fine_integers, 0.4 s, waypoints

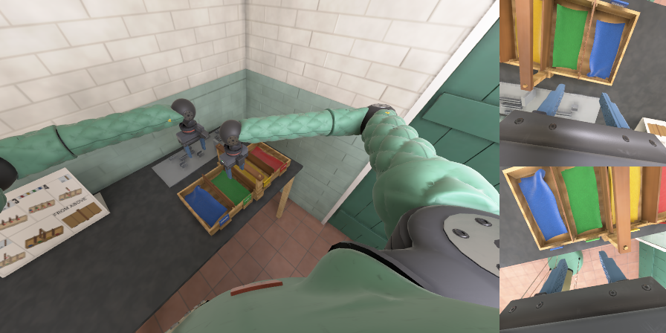R 599 -133 303, 1 0 -100, 43 -91 1, 60. L 767 7 322, 1 0 -100, -42 91 -1, 65. Base. Head -20 48. Camera 142 -29 863, 62 -23 -75, -34 -94 0
59947,-13290,30348,30622,6833,89,5964,76716,669,32215,-6804,30624,-76,6538,0,0,0,-3503,8370

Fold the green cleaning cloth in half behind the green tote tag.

57624,-14348,34404,30666,6769,43,7165,71532,5845,35050,-6800,30655,-47,7538,0,0,0,-3511,8365
